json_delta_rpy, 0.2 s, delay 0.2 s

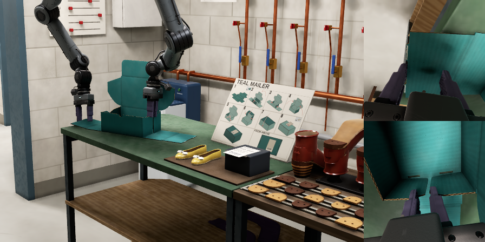R 232 -54 895, -12 -3 -99, 95 28 -12, 21. L 130 331 825, -13 -19 -97, 25 -96 16, 58. Base. Camera -1323 -1802 1405, 69 69 -23, 71 -71 1

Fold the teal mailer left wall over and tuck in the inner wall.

{"right": {"grip": 0.25}, "left": {"position": {"x": 4.1, "y": -16.7, "z": 22.5}, "rotation": {"roll": 5.5, "pitch": -3.8, "yaw": 0.6}, "grip": 0.61}}
